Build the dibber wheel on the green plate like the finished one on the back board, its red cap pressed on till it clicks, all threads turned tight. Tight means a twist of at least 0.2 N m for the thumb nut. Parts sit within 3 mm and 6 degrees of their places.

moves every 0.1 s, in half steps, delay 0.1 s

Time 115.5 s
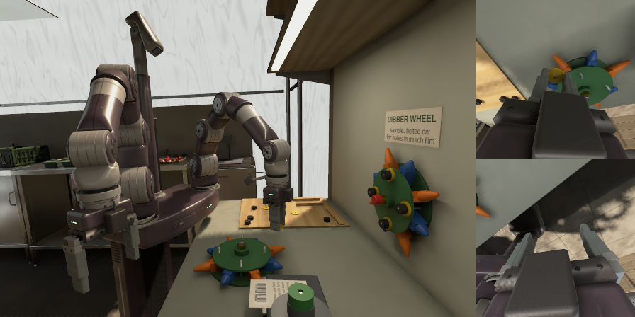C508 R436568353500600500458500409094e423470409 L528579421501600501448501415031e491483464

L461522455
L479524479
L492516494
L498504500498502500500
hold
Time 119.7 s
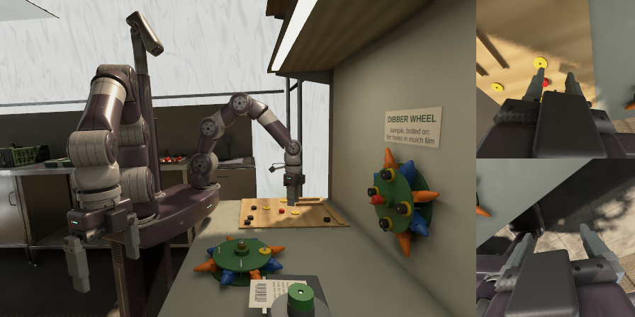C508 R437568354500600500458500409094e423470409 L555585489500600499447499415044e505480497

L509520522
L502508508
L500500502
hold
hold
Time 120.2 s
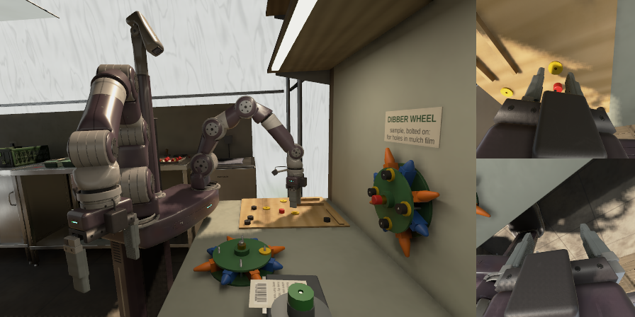C508 R437568353500600500458500409094e423470409 L558589495500600500447500415044e509483499

L498512502
L498526502500498500500
L498532502
L498532502
L500524500
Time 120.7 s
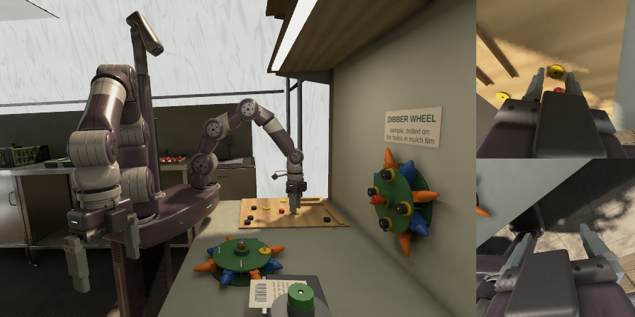C508 R437568353500600500458500409094e423470409 L558595495500600500448500415044e511486499

L500514500
L498506500
hold
hold
L498498500500500500460
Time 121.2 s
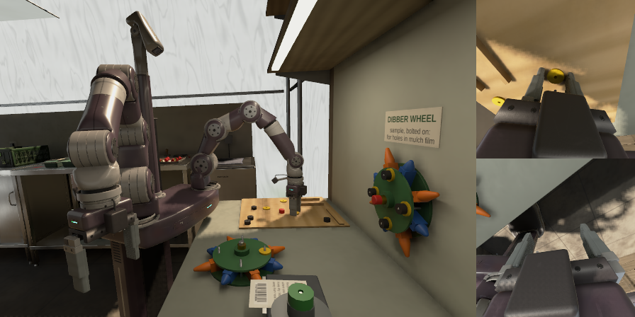C508 R437568353500600500458500409094e423470409 L558598495500600500448500415044e513488499

L498498502500500500460
L500498502500500500460
hold
hold
L498498500
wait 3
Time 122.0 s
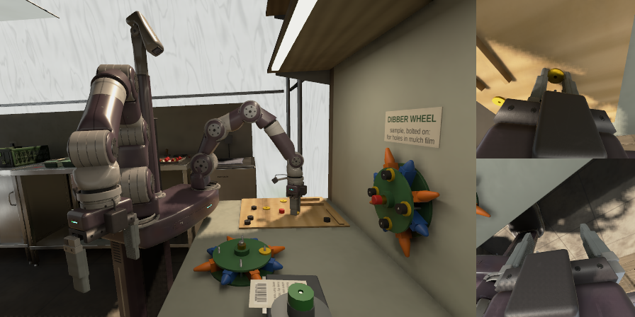C508 R437568353500600500458500409094e423470409 L558598495500600500448500415031e513488499

L498482500
L494464494
L477450475500494500500
L459444451500486500500
L440446428500476500500
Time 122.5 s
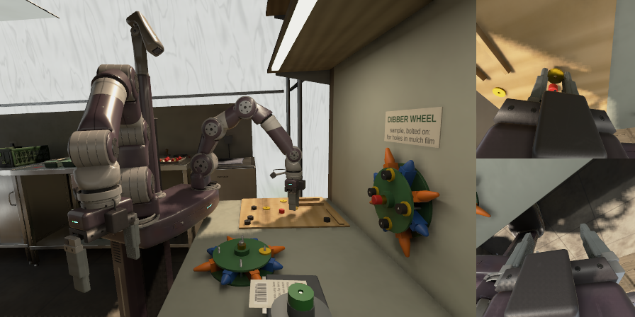C508 R437567354500600500458500409094e423470409 L555590491501600501451501413031e509484498

L428456414498466500500
L420466406498458502500
L420476404498452502500
L419482402498448502500
L419486402498446502500
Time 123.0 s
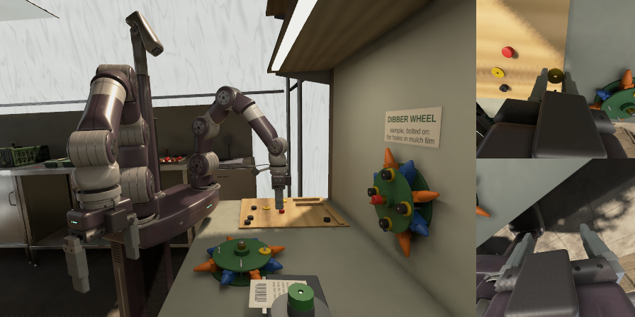C508 R436568353500600500458500409094e423470409 L535580467502600501486501401031e492474489

L417492402496446502500
L417494402496448502500
L417498402498452502500
L419504402498456502500
L426512412498466502500
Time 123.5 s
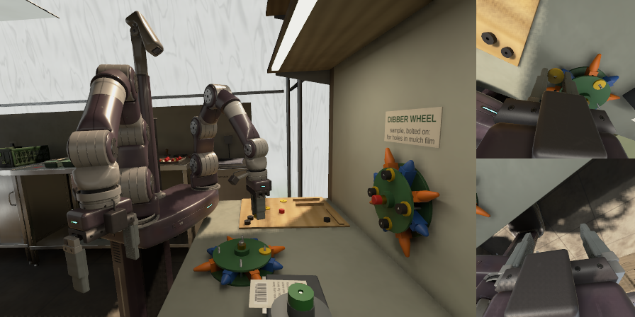C508 R436568353500600500458500409094e423470409 L513579439501600501534501406031e482473479

L436518424496476500500
L459524451496488500500
L479524477498496502500
L492516492
hold
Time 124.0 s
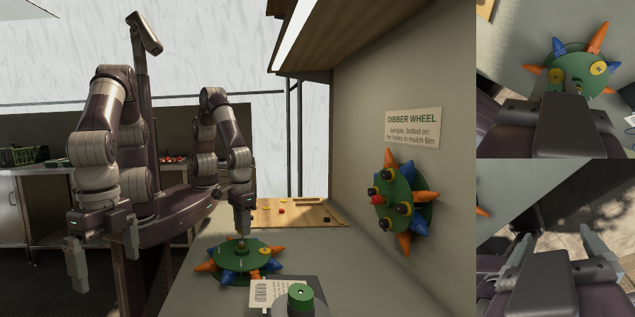C508 R436568353500600500458500409094e423470409 L501584425501600500548500412031e478477468

hold
hold
L500502502
L500506502
L500510502
L500512502
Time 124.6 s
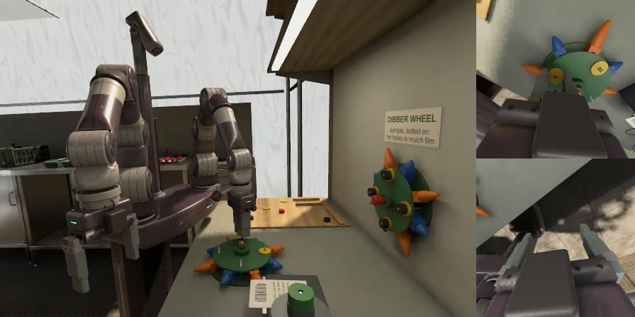C508 R436568353500600500458500409094e423470409 L501585425500600500547500412031e479478468

L500518502
L500524502
L498520502
L498510502
L500502502
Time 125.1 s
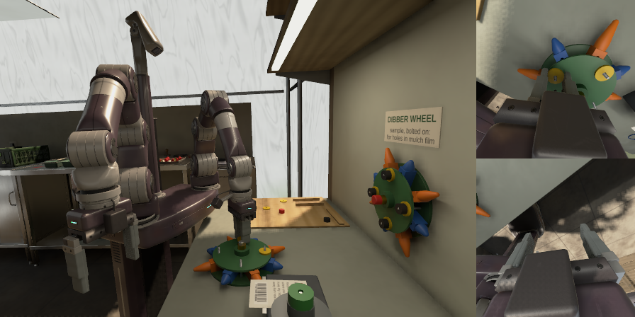C508 R436568353500600500458500409094e423470409 L501590425500600500547500412031e480481465

hold
hold
L500500502500500500510
hold
hold
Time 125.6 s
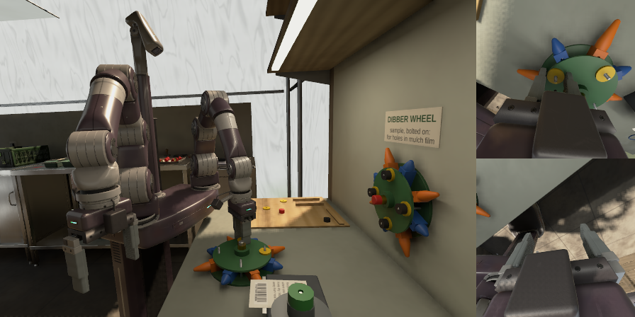C508 R436568353500600500458500409094e423470409 L501591425500600500547500412041e480481465

L500500500
L500490500
L500474502
L505460520500498500500
L513454546
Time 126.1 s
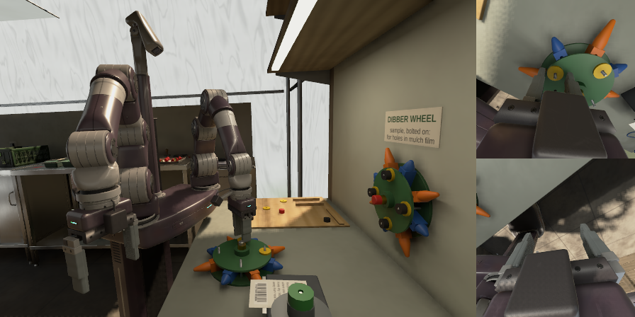C508 R436568353500600500458500409094e423470409 L501587425500600500548500412041e479480466

L524456575500494500503
L533468603500490500500
L537482619500486500500
L539492621502484500500
L539500623502484500500
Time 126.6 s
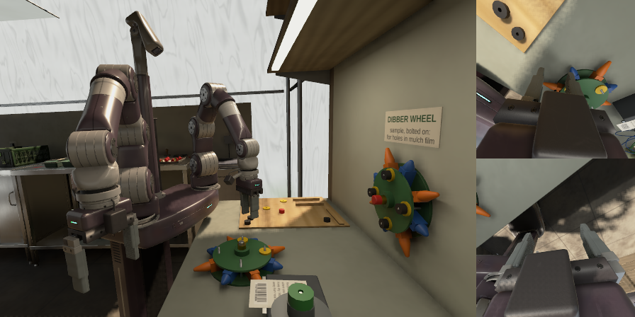C508 R436568353500600500458500409094e423470409 L509579450500600499555499417044e477471484

L537504625502482500500e501488546
Re500498498 L537506623504482498500e509488540
L539508623504482498500
L539512625504484500500
L537516623504484500500
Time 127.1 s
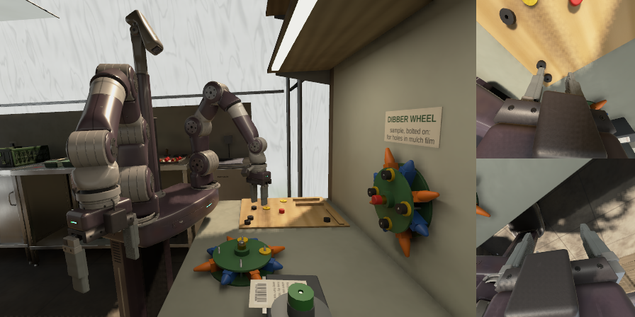C508 R436568353500600500458500409094e423470408 L519580483500600499568499427044e479468497

L535520617504486498500
L533526609504490498500
L526530587504494500500
L517528556
L509522528
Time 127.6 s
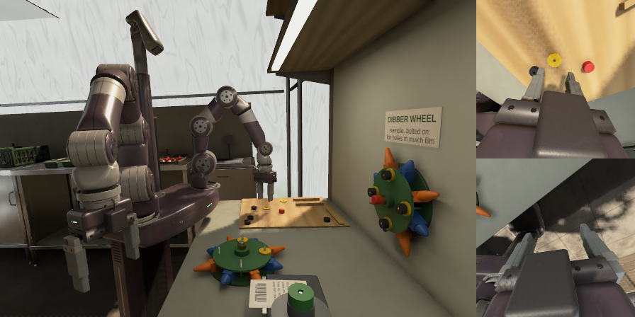C508 R436567354500600500458500409094e423470408 L527586509500600499575500433044e489472506

L502510510502500498500
hold
hold
hold
hold
hold
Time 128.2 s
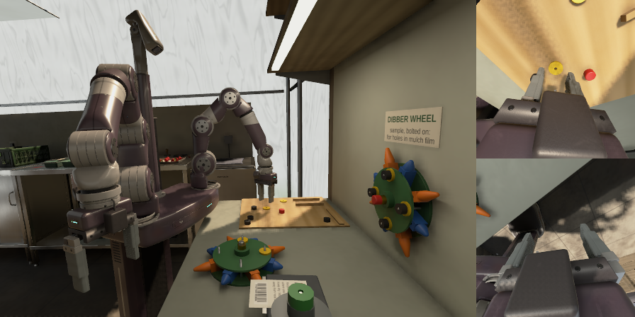C508 R436567354500600500458500409094e423470408 L528589512501600500575500433044e491473508

hold
L500500500
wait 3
L498512500e500512500
L498526498
L498532498
L500530500
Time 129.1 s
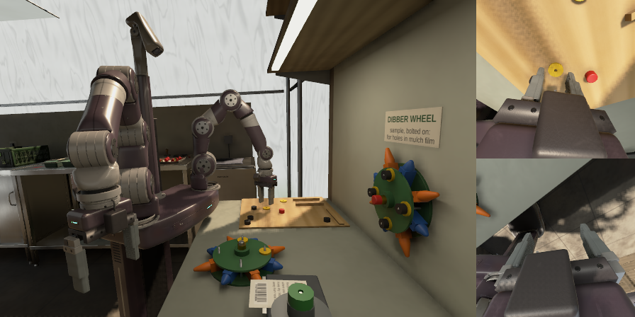C508 R436568354500600500458500409094e423471409 L528592512500600500575500433044e493476508

L500524500
L498514500
L498506500
hold
hold
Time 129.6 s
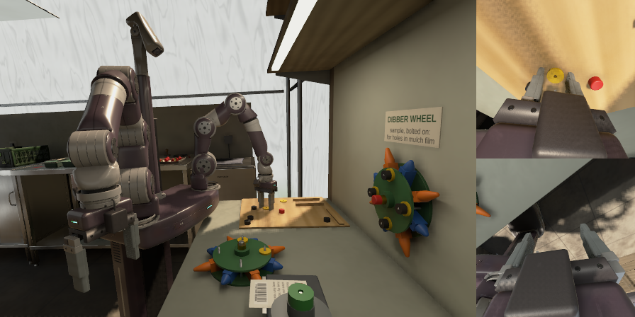C508 R437567354500600500458500409094e423471409 L528598512500600500575500433044e497479508

L498498502500500500460
L498500502500500500460
L500500500500500500467
hold
hold
hold
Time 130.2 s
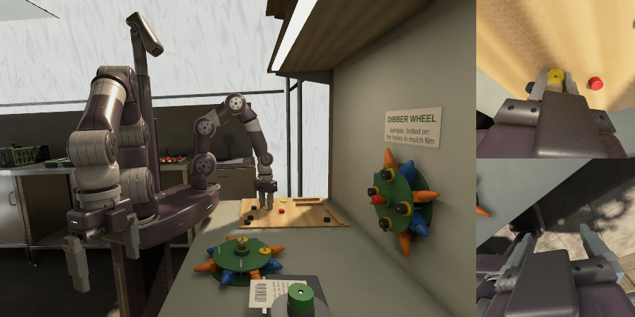C508 R436567354500600500458500409094e423471409 L528598512500600500575500433033e497479508

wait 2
L498484500
L496468494
L487456472500498500500
L477450447500496500500
L466454421500494500500
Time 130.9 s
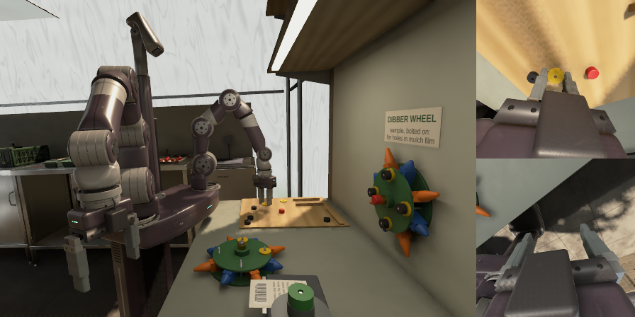C508 R437567354500600500458500409094e423471409 L526591508501600501575500434033e491475506

L457460401498492502500
Re500500502 L453468393496490502500e459478469
L451476389496490502500e469482469
L451482389498488502500e477490469
Re500500498 L451484389496488502500e485492466
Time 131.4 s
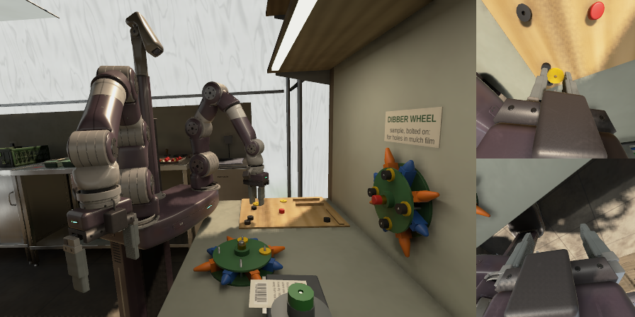C508 R436567353500600500458500409094e423471409 L515582480501600502581500441033e478468497

L451488387496486502500
L449492387496486502500
L449494387496486502500
L451496387496486502500
L451498387496486502500
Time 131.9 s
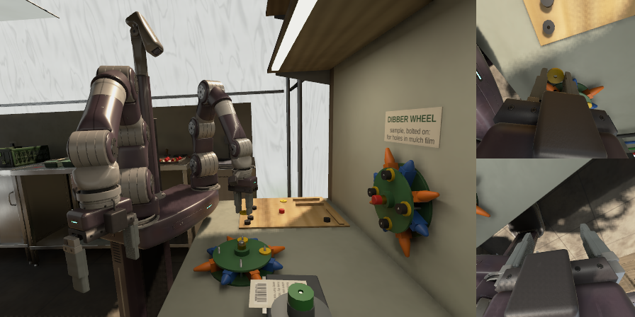C508 R436568353500600500458500409094e423471409 L501579450501600501588500452033e475468486

L449500387498488502500
L449502387498490500500
L451506389496490500500
L457512401496492502500
L464518417498494502500
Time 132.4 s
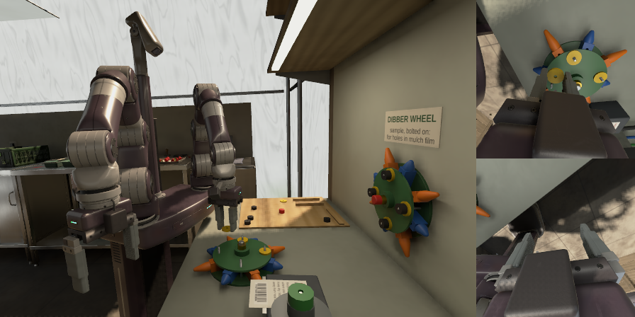C508 R436568353500600500458500409094e423471409 L488580419501600501592499462033e472474468

L477522445
L487522472
L494514492
L498506500
hold
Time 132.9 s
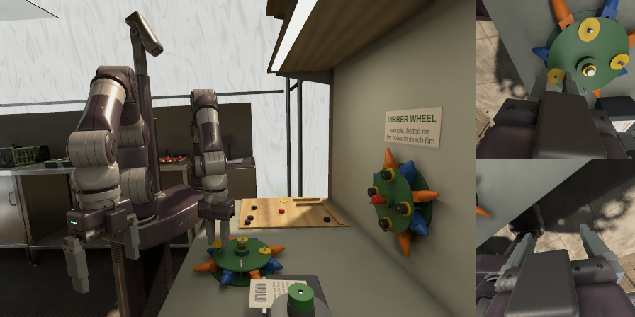C508 R436568353500600500458500409094e423471409 L484584409500600500593500463033e471480458

hold
L500500502
L500504502
L500508502
L500510500
L500518500
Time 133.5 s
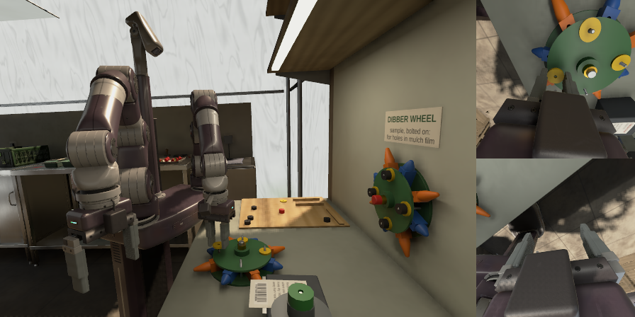C508 R436568353500600500458500409094e423471409 L484586409500600500593500463033e471481457

L500524502
L500520502
L500510502
hold
hold
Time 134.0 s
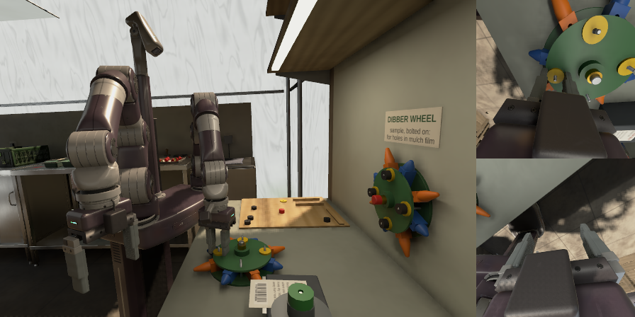C508 R436568353500600500458500409094e423471409 L484591408500600500593500463033e472483455

L500500502500500500510
L500500502500500500508
hold
hold
L500490504
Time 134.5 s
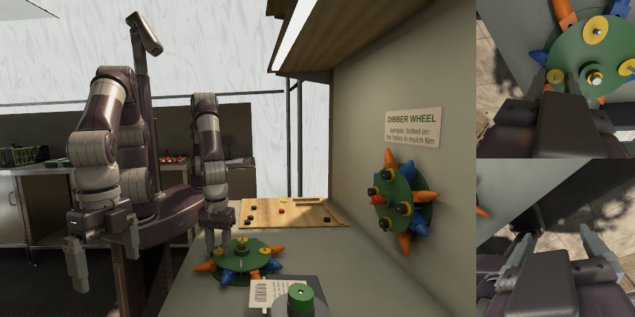C508 R436568353500600500458500409094e423471409 L484591408500600500593500463041e472483455

L500474504
L507464522498498500495
L517464552498496500500
L528472581500490500500
L537484607502484500500
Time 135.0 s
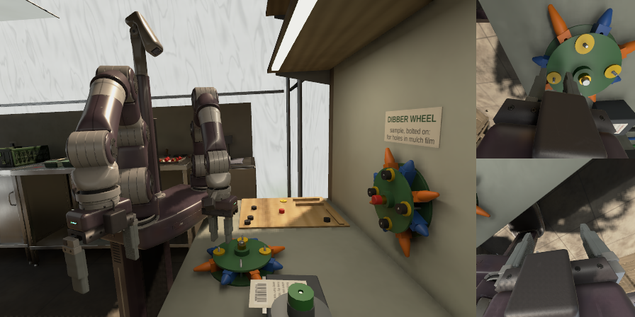C508 R436568353500600500458500409094e423471409 L486584416500600499594499466036e472478462

L541494621502480500500
L541500625502476500500
L541504627502476500500
L541508627502476500500
L541514621502478498500
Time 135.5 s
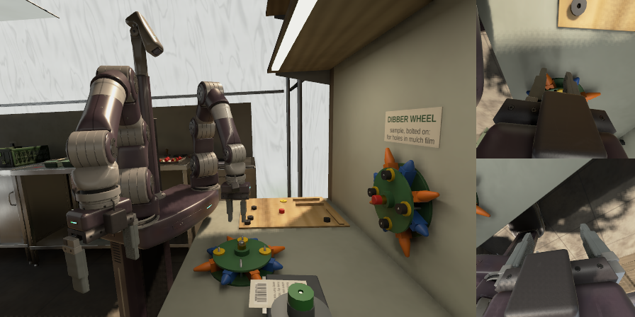C508 R436568353500600500458501409094e423471409 L497583449500600499599500485036e475470481

L537520613504484498500
L528522591504488500500
L520522560
L511518532
L504508512502500498500
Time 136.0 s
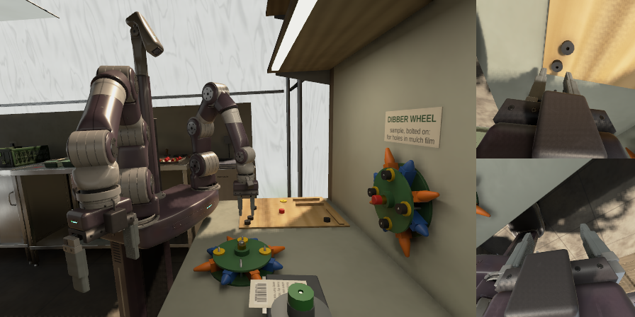C508 R436567354500600500458500409094e423471409 L505589472499600499600501497036e479470491

hold
hold
L500512502
L502526502
L502532502
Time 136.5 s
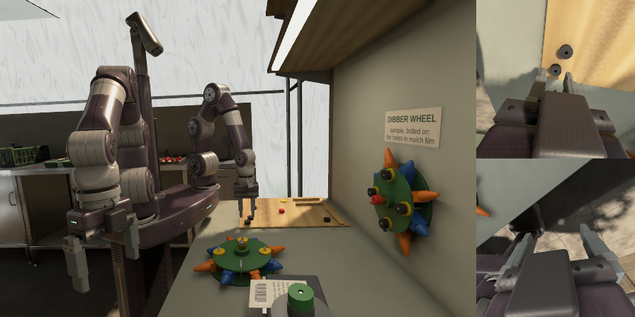C508 R436567353500600500458500409094e423471409 L505591473500600500600500497036e480471490

L500530500
L498522500
L498514502
hold
hold
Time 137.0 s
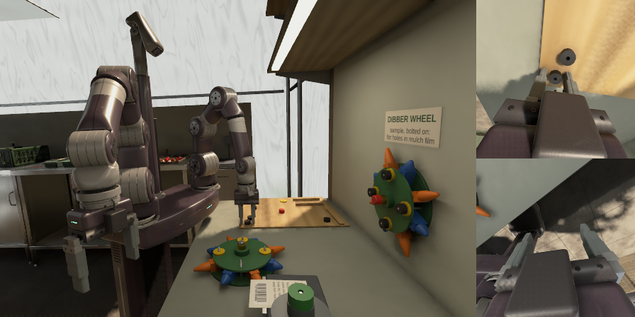C508 R436568353500600500458500409094e423471409 L505598473500600500600500497036e486475486

hold
L500498500500500500464
hold
hold
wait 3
L500482500
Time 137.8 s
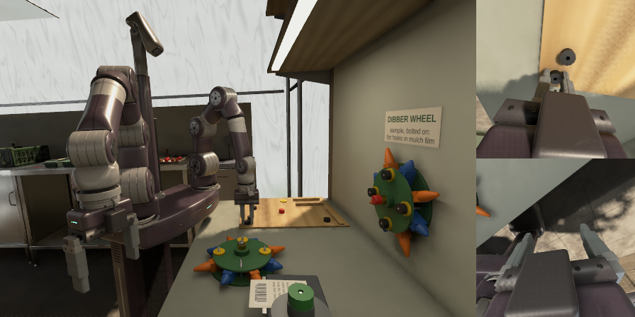C508 R436568353500600500458500409094e423471409 L505598473500600500600500497023e486475486

L500464494
L495450472500498500500
L493440442500494500500
L492446412500486500500
L489458388500480502500
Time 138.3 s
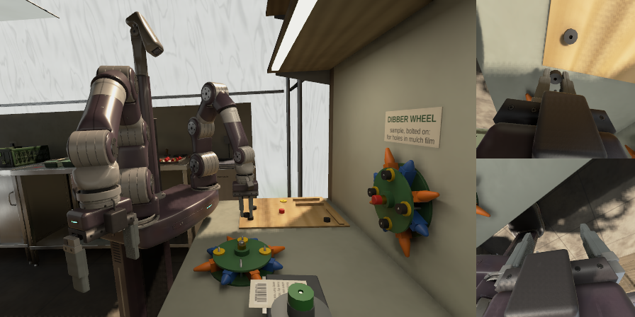C508 R436567354500600500458500409094e423471409 L505586464501600500600499501023e478470489

L487474376498478502500
L487488376496478502500
L489498386496480500500
L489506402498484500500
L492514434
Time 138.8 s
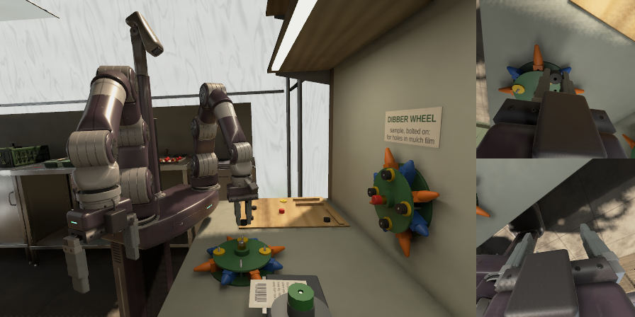C508 R436568353500600500458500409094e423471409 L502581432501600501598499520023e478473475

L495518466498496500500
L498512486
hold
L500500502
hold
hold
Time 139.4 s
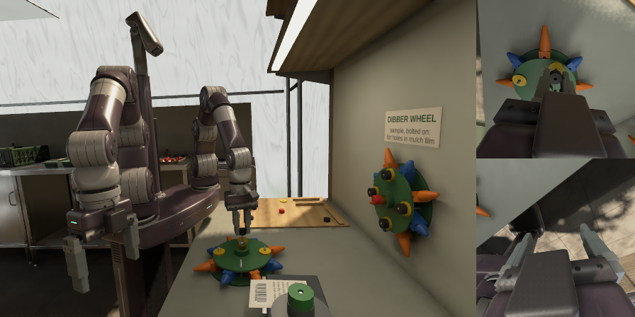C508 R436568353500600500458500409094e423471409 L501584425501600500597499523023e479477467

hold
hold
L500498504
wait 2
L500500502
hold
L500500502
L498504502
L498508502
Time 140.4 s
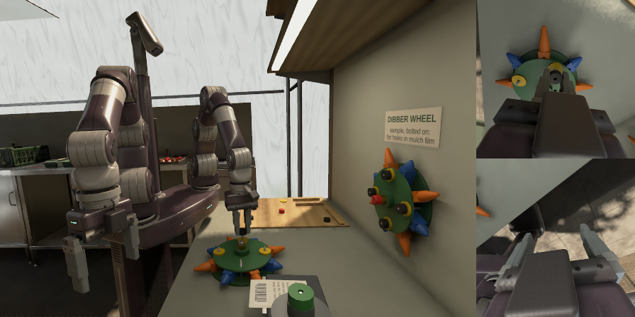C508 R436568353500600500458500409094e423471409 L501584425501600500597499523023e479477467

L498510502
L500510502
L500510502
L500508502
L500508502
